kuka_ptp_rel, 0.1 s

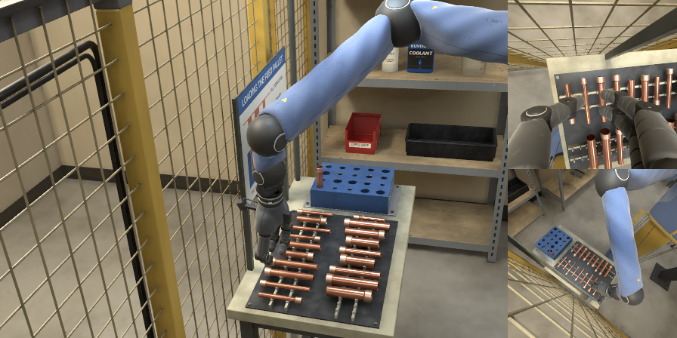R joints 96 9 -116 86 -72 -1 -111, 822 23 113, 12 -14 -98, 12 -98 16, 25, tips 0 -24 177, 15 23 178, -15 23 178. Torso joints 835. Base. Camera 139 1022 976, 52 -72 -46, -83 -55 -7

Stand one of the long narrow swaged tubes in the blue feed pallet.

PTP_REL {A1 0.01, A2 -2.10, A3 -1.81, A4 -2.19, A5 0.32, A6 1.75, A7 -4.27}
GRIP(24.6)
